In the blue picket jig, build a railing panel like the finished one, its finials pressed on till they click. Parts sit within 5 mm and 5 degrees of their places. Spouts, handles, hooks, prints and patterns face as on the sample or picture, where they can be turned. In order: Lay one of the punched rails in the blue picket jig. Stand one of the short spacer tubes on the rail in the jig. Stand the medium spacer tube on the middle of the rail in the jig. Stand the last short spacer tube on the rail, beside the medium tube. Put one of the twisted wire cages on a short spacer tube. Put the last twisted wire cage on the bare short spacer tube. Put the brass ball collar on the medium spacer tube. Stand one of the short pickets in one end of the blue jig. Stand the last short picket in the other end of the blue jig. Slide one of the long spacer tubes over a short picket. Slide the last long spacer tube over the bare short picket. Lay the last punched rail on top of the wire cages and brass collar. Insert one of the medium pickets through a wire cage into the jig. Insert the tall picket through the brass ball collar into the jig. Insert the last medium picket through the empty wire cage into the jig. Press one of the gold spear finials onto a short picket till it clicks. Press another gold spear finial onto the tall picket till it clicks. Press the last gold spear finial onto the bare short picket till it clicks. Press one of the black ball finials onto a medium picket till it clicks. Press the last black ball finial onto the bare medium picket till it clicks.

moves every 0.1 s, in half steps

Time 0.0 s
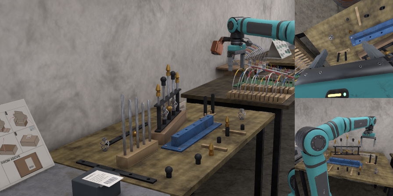C514 R617587751500600500432500427110

R501498497
B500503500
B500510500
B500521500
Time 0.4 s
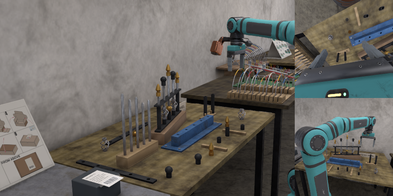C514 R616587750500600500432500427110

B500532500
B500543500
B500551500
B500559500
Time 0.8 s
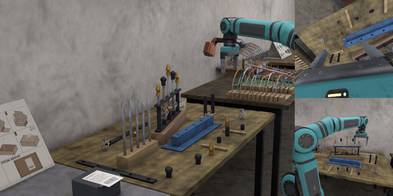C514 R603587735500600500432500427110

B500564500
B501569500
B501571500
B500572500
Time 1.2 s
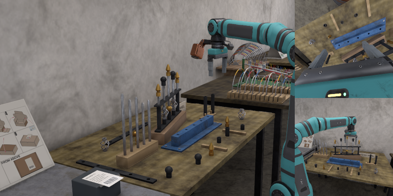C514 R586587718500600500432500427110

B500571500
B500569500
B500564500
B500558500
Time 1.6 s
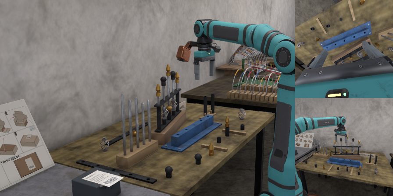C514 R565587695500600500432500427110

B500550501
B500541501
B500532500
B500521500
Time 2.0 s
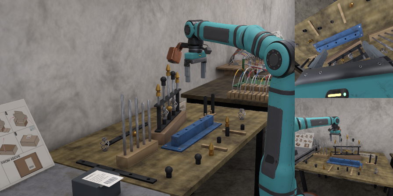C514 R555587684500600500432500427110

B500510500
hold
hold
hold
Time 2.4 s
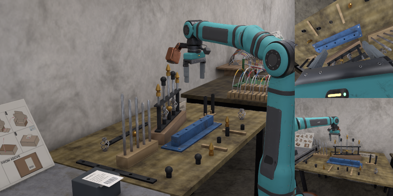C514 R553587682500600500432500427110

hold
R497474499502506499500
R493450503502514499500
R470428516504524499500
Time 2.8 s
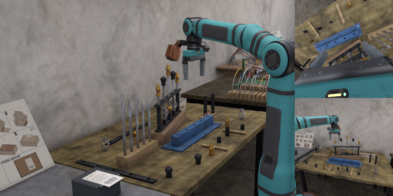C514 R553584682500600500430501429110

R443428531506534498460
R413450547507536497460
R394478559507536497460
R383504563507534497460
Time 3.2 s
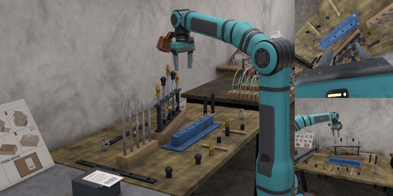C514 R538575691502600504416504446070

R382516566506532498472
R381520564506532500500
R381518564506530500500
R381520564508530499500
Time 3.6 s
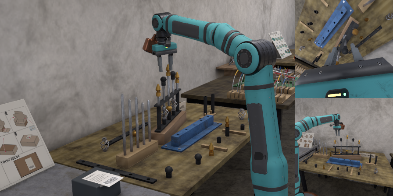C514 R518578702505600507407507463042

R381520564508530499500
R382524566509532501500
R383526563507532502500
R385536563507534502500
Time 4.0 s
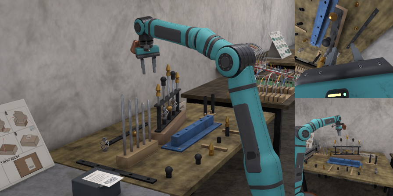C514 R498582713506599510402508481042

R391548561509534501500
R398564558509536501500
R408580551512538502500
R421596544512540502500
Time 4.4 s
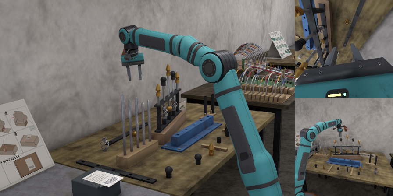C514 R482592722508599513400509500042

R435610537512540502500
R452620525510538503500
R466626518510534503500
R482632509510532503500
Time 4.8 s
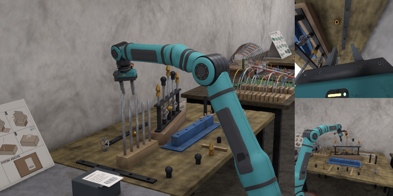C514 R472614728511598517403506525042

R491634506510532504500
R499634503510532504500
R502634499510530504500
R502628499510528503500
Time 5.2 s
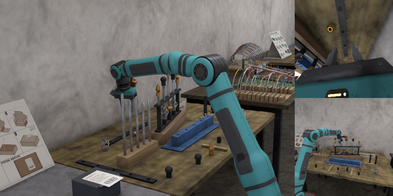C514 R472638728512597520410502543042

R502620499508526503500
R502594499505518502500
R502568499
R501538497
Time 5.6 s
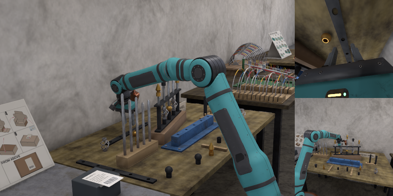C514 R472653729513597522414500551042

hold
R501504497
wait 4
R501494497
hold
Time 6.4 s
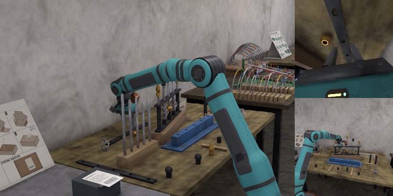C514 R472655728513597522414500551042

hold
hold
hold
R502518499
R501538497
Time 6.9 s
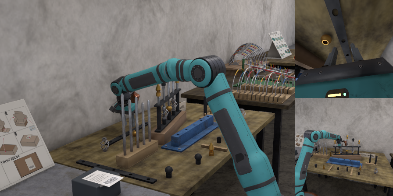C514 R472655728513597522414500551042

R501552497
R499546498
R501530497
R502516499
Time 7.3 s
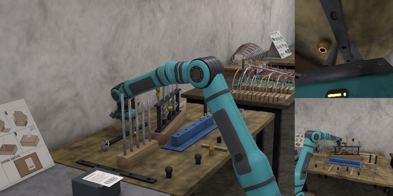C514 R472663728513597522414500551042

hold
hold
R499498498500500500460
R499496498500500500460
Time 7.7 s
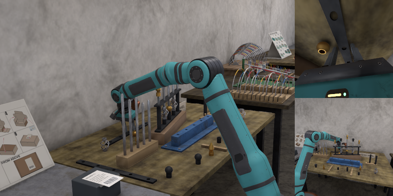C514 R472664728513597522414500551042

R499496498500500500460
R502496499500500500490
R502496499500500500490
R502496499500500500490
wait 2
R501472497
R501446497
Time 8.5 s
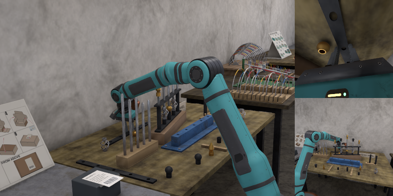C514 R472663728514597522414501551030

R499406498
R501372497
R499356498
R501350497
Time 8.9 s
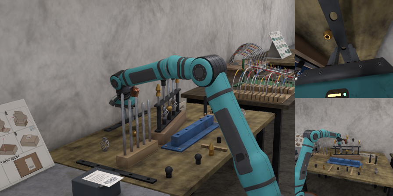C514 R472647728513597522414500551030

R501354497502502499500
R502354499
R499352498
R499352498
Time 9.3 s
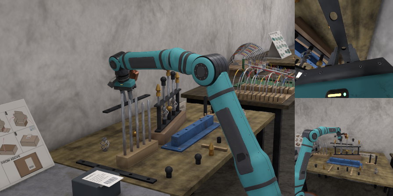C514 R472620728514597522415500552030

R499352498
R502354499
R504354499
R507354497
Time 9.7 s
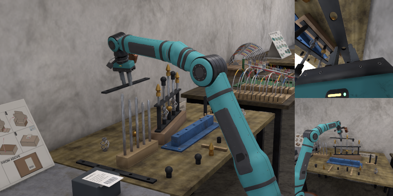C514 R472596728514597522415500552030

R516356496500502500500
R528360495
R548366492
R568374488
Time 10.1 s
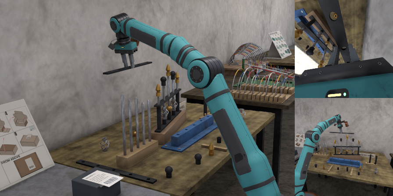C514 R475576728514597521415501553030

R591392485
R608410485
R624434483
R632452480502502499500
